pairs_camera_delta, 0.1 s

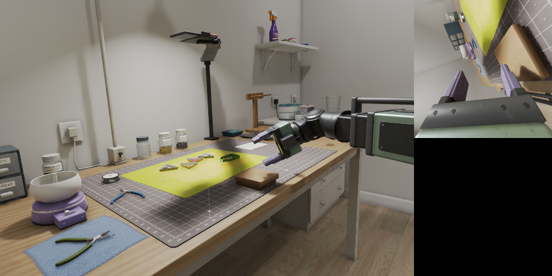R 165 39 771, -89 46 8, 46 87 16, 66. Base. Camera 293, -6 -98 -18

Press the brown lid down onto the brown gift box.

position x=-22 y=+14 z=+3 rotation rx=+0.0 ry=+0.9 rz=-4.8 | base forward=+0 left=+0 turn_left=+0.0
